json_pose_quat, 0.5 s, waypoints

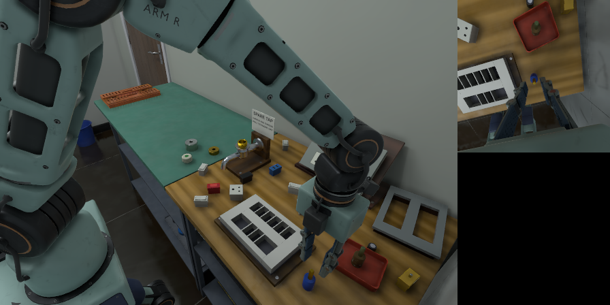R 429 -268 102, 0 -1 -100, 2 -100 1, 34. Base. Camera 130 -399 560, 48 68 -55, 80 -60 -4
{"arm": {"position": [0.429, -0.268, 0.102], "rotation": [0.006, 1.000, 0.009, 0.001], "gripper": 0.034}, "base": [0.000, 0.000, 0.000]}

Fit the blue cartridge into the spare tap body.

{"arm": {"position": [0.425, -0.269, 0.058], "rotation": [0.005, 1.000, 0.009, -0.002]}}
